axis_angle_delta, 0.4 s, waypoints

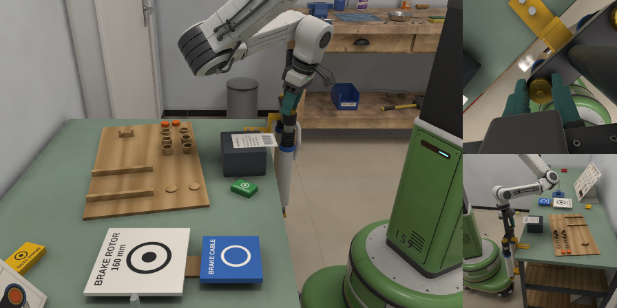R 243 -308 107, 13 -20 -97, -84 -55 0, 30. Base. Camera 840 590 558, -36 -79 -49, -91 42 0

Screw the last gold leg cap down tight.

position: -0.2 -0.1 0.0; rotation: 0.00 0.00 -1.00 27.9; gripper: 2.0
base: 0.0 0.0 0.0
